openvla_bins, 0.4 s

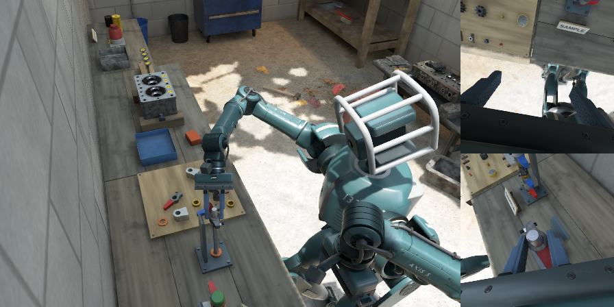R -46 178 1083, 1 100 -8, -100 1 0, 31. L 213 274 738, 0 76 65, -29 -62 73, 110. Base. Camera 1844, 0 -76 -65

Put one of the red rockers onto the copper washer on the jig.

128 184 176 128 128 128 44 128 128 128 128 128 128 255 128 128 128
